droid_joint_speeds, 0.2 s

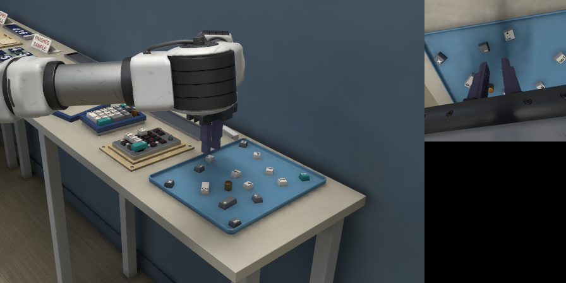R joints 41 98 -99 106 -84 80 -45, 719 98 67, -1 0 -100, 94 33 0, 21. Torso joints 627. Base. Camera 225 -798 593, 43 78 -45, 88 -47 3

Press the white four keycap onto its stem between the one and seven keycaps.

[0.10, -0.11, -0.11, -0.37, -0.05, -0.05, -0.56, 0.81, 0.000, 0.000, 0.000, 0.00]
